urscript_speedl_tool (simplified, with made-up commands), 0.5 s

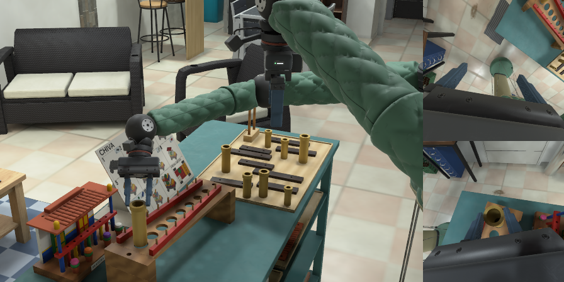R -200 742 1261, 0 73 -69, -100 0 0, 44. L 123 368 978, 0 100 0, 7 0 100, 110. Base. Camera 1003, 0 41 91, 100 0 0

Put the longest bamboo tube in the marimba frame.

right: speedl(in_tool([-0.010, -0.001, 0.012, 0.00, 0.00, 0.00]), a=5)
right: rq_move(176)
left: speedl(in_tool([-0.001, 0.000, 0.000, 0.00, 0.00, 0.00]), a=5)
left: rq_move(0)
set_base([0.000, 0.000, 0.000])
